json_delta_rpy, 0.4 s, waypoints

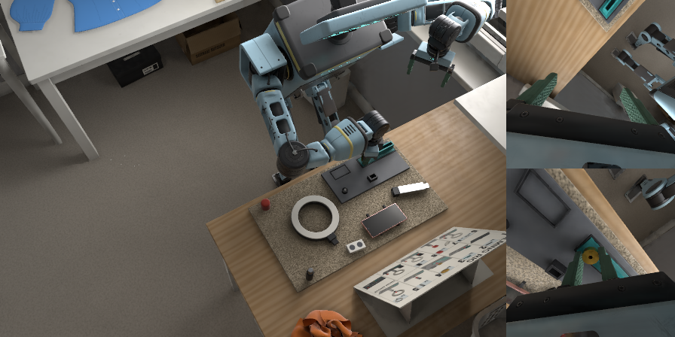R 408 -17 810, 0 0 -100, -87 50 0, 26. L 343 239 1040, 0 0 -100, -86 -50 0, 110. Base. Camera 1039 -736 2267, -47 20 -86, 47 88 -5

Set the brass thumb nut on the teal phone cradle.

{"right": {"position": {"x": 0.1, "y": 0.3, "z": -2.4}, "grip": 0.00}, "base": {"forward": -0.1, "left": 0.0, "turn_left": 0.0}}
